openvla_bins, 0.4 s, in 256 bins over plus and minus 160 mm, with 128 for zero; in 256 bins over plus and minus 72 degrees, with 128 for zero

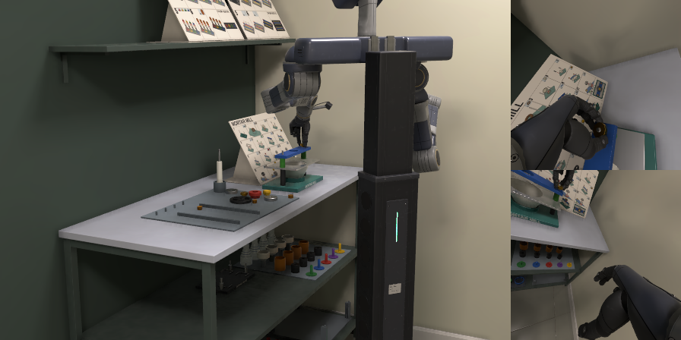R 619 -74 2791, 1 98 20, -37 -18 91, 84, tips 15 -3 124, 23 96 125, 7 96 125, -10 40 66, -22 39 60. L 205 -115 2962, 1 98 19, 20 19 -96, 19, tips 19 -27 124, 24 -62 125, 5 -60 124, -10 -40 61, -20 -39 55. Base. Camera 644, -1 -98 -20

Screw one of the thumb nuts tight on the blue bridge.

128 128 128 128 128 128 223 128 128 128 128 128 128 128 128 128 128 128 128 128 128 128 128 128 128 129 172 136 13 125 132 130 128 127 128 129 126 129 128 127 126 127 127 126 128 128 128
